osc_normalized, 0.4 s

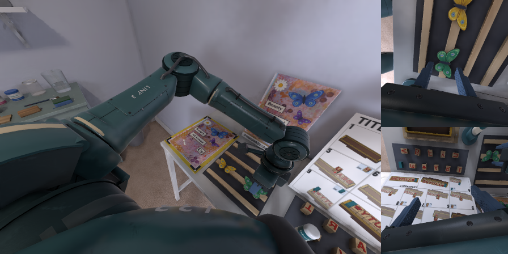R 397 -286 269, 0 0 -100, 0 100 0, 110. L 369 -49 56, 0 0 -100, 97 -25 0, 48. Base. Camera 100 44 481, 62 39 -68, 53 -85 0

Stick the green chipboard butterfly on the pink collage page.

[0.000, 0.000, 0.000, 0.000, 0.000, 0.000, -1.00, 0.002, -0.004, -0.167, 0.008, -0.010, -0.014, 0.13, 0.000, 0.000, 0.000]
